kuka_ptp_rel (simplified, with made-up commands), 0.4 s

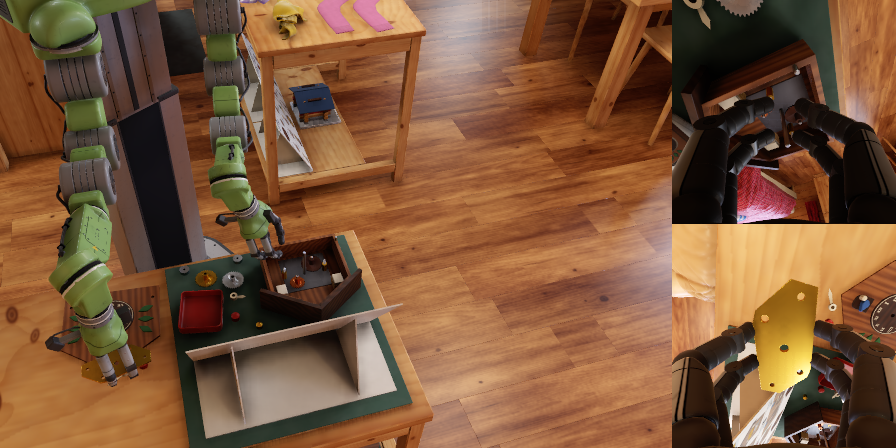R joints 32 38 56 15 126 140 -71, 567 -499 220, 0 0 -100, -97 25 0, 51, tips 19 -33 146, 18 34 146, -18 34 146, -18 -34 146. L joints -39 13 39 64 84 164 80, 500 -35 121, 17 30 -94, -58 80 15, 19, tips 18 17 147, 18 -17 147, -18 -17 147, -18 17 147. Torso joints 686. Base. Camera 1287 -716 1277, -45 53 -72, 74 68 3

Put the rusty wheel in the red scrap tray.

R: PTP_REL {A1 0.01, A2 -0.03, A3 0.05, A4 0.00, A5 -0.01, A6 0.02, A7 -0.03}
R: GRIP(36.1)
L: PTP_REL {A1 1.98, A2 0.13, A3 6.62, A4 -9.69, A5 -8.07, A6 1.24, A7 9.25}
L: GRIP(19.0)
